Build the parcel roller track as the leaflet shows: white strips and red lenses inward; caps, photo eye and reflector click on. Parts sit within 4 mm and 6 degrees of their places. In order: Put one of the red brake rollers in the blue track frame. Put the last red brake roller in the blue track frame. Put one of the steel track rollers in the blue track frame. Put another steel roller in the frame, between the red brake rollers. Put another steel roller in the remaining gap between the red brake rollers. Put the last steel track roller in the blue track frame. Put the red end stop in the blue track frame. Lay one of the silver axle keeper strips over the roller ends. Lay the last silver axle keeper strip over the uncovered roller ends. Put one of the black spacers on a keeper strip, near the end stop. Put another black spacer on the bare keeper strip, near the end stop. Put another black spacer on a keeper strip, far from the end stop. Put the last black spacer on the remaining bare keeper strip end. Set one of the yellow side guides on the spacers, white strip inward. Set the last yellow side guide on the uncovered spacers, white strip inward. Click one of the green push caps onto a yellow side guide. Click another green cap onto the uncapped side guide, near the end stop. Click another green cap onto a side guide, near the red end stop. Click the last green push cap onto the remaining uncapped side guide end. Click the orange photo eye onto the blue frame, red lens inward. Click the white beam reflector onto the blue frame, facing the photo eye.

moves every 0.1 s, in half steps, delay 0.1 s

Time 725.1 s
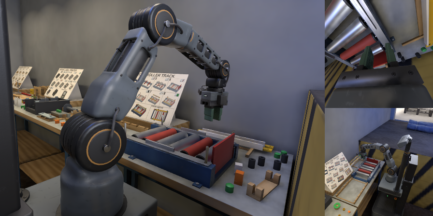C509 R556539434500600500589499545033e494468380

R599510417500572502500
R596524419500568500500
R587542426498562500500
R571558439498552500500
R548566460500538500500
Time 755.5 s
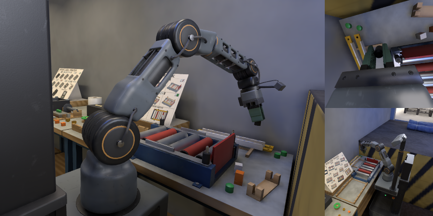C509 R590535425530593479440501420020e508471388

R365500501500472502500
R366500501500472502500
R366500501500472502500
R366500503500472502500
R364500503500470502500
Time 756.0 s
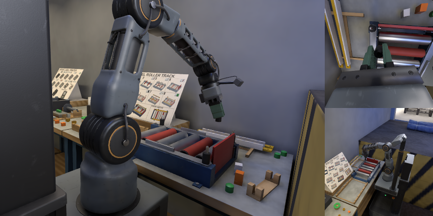C509 R553534426534593487464501407020e482459373

R364500503500472502500
R364498503500472502500
R366498503500472502500
R365500501499474504500
R365500501499476504500
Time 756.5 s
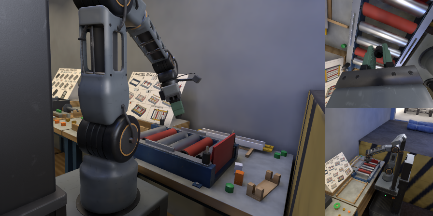C509 R516534426537593497491501400020e469458353

R364500503500478502500
R370504504500482502500
R378508503500484502500
R397512501498488502500
R421516501498492502500
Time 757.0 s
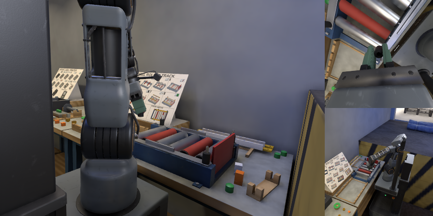C509 R480534426537593504510501401020e475459346

R455520502500496502500
R482522501500498502500
hold
R498504502
hold
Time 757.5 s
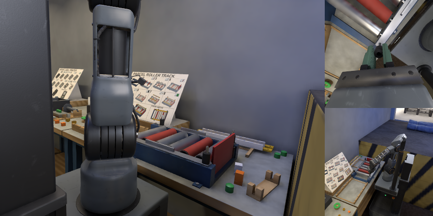C509 R469539426536593505515500401020e476458350

hold
R500506502
R499510504
R502512502
R502512500
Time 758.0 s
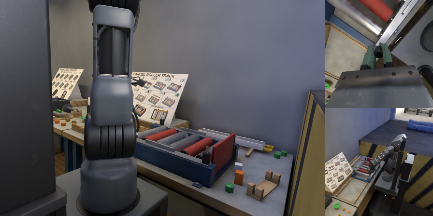C509 R469540427536593505515500401020e476458351

R500512500
R500514500
R500520500
R500526500
R500530500
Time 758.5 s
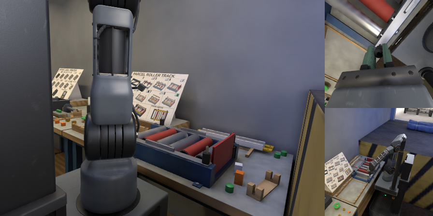C509 R469545427536593505515500401020e475458353

R500532500
R500532500
R500526500
R500518500
R500512500
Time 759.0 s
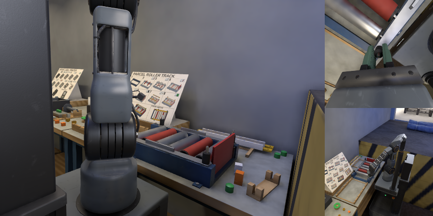C509 R469553427536593505515500401020e473457358

R500506500
hold
hold
R500502500498500502511
hold
R500502500500500500500
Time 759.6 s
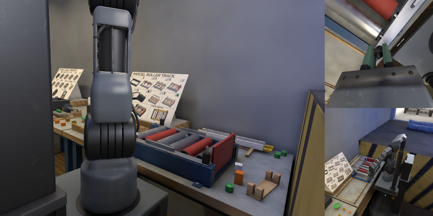C509 R469554427535593504514499401021e473457359

hold
hold
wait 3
R500476500
R502454500
R512440504502502500500
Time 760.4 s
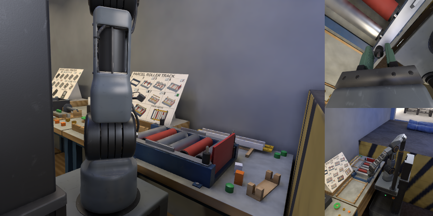C509 R469553427536593504515499401031e473457358

R531440510500504500486
R568462522499510504500
R600490533499514508500
R616506537499518508500
R618514537499522508500
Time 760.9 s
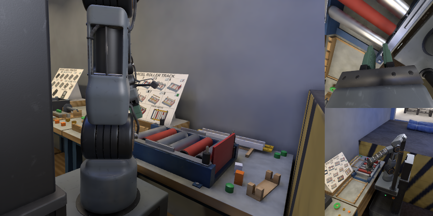C509 R483541431532595502508500400017e473458354

R618518537501524510500
R620520539503526510500
R622518540503528510500
R620520539503530510500
R620520539504530513500
